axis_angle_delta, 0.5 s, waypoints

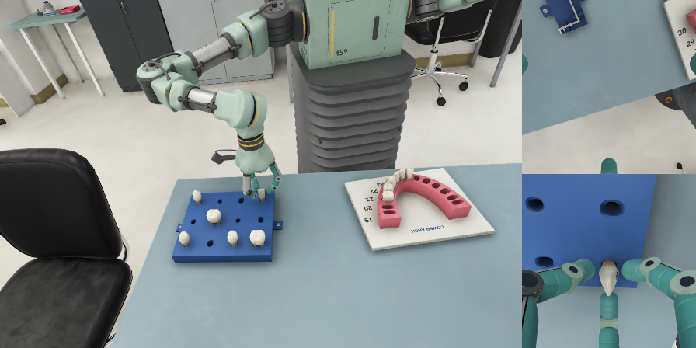R 397 -333 65, 0 0 -100, -80 59 0, 29, tips 0 -23 146, 19 11 146, -19 11 147. L 576 323 290, 0 0 -100, 0 -100 0, 142, tips 0 82 147, 71 -41 147, -71 -41 147. Base. Camera 987 -313 628, -76 -1 -65, 9 99 -13

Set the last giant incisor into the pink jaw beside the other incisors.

right position: 0.0 0.2 -0.6; rotation: -0.67 -0.67 -0.34 0.2; gripper: 2.9; thumb: 0.0 -0.1 0.0; index: 0.0 0.0 0.0; middle: 0.0 0.0 0.0
left position: 0.0 0.0 0.0; rotation: -0.36 -0.93 0.05 0.1
base: 0.0 0.0 0.0
